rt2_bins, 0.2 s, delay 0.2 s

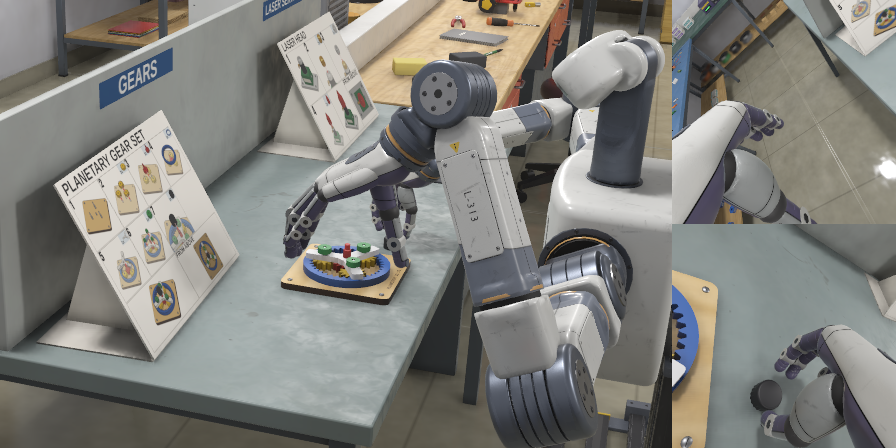R 442 -362 42, 0 0 -100, 88 -47 0, 43, tips 15 18 124, 24 76 125, 6 76 126, -10 41 66, -21 39 60. L 322 457 339, 0 0 -100, -100 0 0, 96, tips 15 12 123, 21 -106 124, 4 -106 125, -13 -107 122, -28 -104 102. Camera 42 1581 828, 24 -90 -37, -96 -27 5

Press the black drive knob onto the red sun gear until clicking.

0 128 128 125 128 128 128 139 128 128 128 128 128 128 128 128 128 128 128 128 128 128 128 128 128 128 128 128 128 0 128 128 128 128 128 128 128 128 128 128 128 128 128 128 128
